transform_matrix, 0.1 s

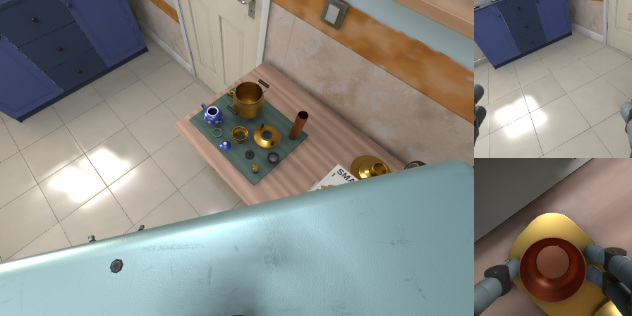R 193 -559 34, 1 22 -97, 100 -2 0, 60, tips 0 -39 146, 12 38 147, -12 38 147. L 250 373 104, 88 21 -42, 8 -95 -30, 126, tips 0 75 145, 12 -74 147, -12 -74 147. Base. Camera 108 -15 867, 40 -9 -91, -22 -98 0
right matrix: 0.015 1.000 0.007 0.193 0.974 -0.017 0.225 -0.559 0.225 0.004 -0.974 0.034; gripper: 0.060; thumb: 0.000 -0.039 0.146; index: 0.012 0.038 0.147; middle: -0.012 0.038 0.147
left matrix: 0.458 0.084 0.885 0.250 -0.229 -0.951 0.209 0.373 0.859 -0.299 -0.416 0.104; gripper: 0.126; thumb: 0.000 0.075 0.145; index: 0.012 -0.074 0.147; middle: -0.012 -0.074 0.147
base: 0.000 0.000 0.000

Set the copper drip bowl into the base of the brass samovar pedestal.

right matrix: 0.015 1.000 0.007 0.193 0.974 -0.017 0.225 -0.559 0.225 0.003 -0.974 0.034; gripper: 0.073; thumb: 0.000 -0.046 0.146; index: 0.012 0.044 0.147; middle: -0.012 0.044 0.146
left matrix: 0.458 0.084 0.885 0.250 -0.229 -0.951 0.209 0.373 0.859 -0.299 -0.417 0.104
